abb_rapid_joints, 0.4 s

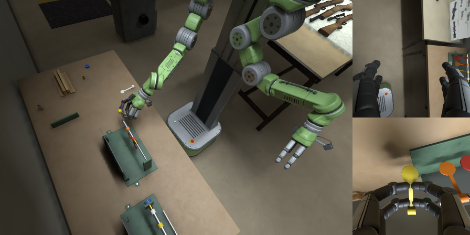R joints -22 -12 45 52 -16 -52 -23, 632 -69 96, 74 -7 -66, 23 96 15, 2, tips 19 -10 129, 18 8 129, -18 9 129, -18 -9 130. L joints 85 -38 79 76 65 -119 138, 218 589 260, 43 27 -86, 90 -13 41, 126, tips 18 74 147, 18 -74 147, -18 -74 147, -18 74 147. Torso joints 840. Base. Camera 806 427 948, -40 -33 -86, -77 62 12
T_ROB_R: MoveAbsJ [-21.8,-11.5,45.4,51.9,-15.8,-52.0,-23.5], vmax, fine, tool0;
T_ROB_R: g_MoveTo 1.7;
T_ROB_R: Set_thumb [18.5,-9.8,129.2];
T_ROB_R: Set_index [18.4,7.9,129.3];
T_ROB_R: Set_middle [-18.4,8.8,129.4];
T_ROB_R: Set_ring [-18.4,-9.4,129.8];
T_ROB_L: MoveAbsJ [85.1,-37.9,79.3,75.6,64.6,-119.1,138.5], vmax, fine, tool0;
T_ROB_L: g_MoveTo 126.1;
T_ROB_L: Set_thumb [18.4,74.0,146.6];
T_ROB_L: Set_index [18.4,-74.1,146.5];
T_ROB_L: Set_middle [-18.4,-74.1,146.5];
T_ROB_L: Set_ring [-18.4,74.1,146.5];
Set_torso [839.8];
Set_base [0.0,0.0,0.0];

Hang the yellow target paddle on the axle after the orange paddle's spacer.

T_ROB_R: MoveAbsJ [-24.7,-6.9,41.3,48.7,-23.6,-47.9,-27.0], vmax, fine, tool0;
T_ROB_R: g_MoveTo 0.0;
T_ROB_R: Set_thumb [18.5,-3.7,126.1];
T_ROB_R: Set_index [18.4,-3.0,122.9];
T_ROB_R: Set_middle [-18.4,-4.3,121.6];
T_ROB_R: Set_ring [-18.4,4.6,121.6];
T_ROB_L: MoveAbsJ [85.2,-37.9,79.3,75.6,64.7,-119.1,138.5], vmax, fine, tool0;
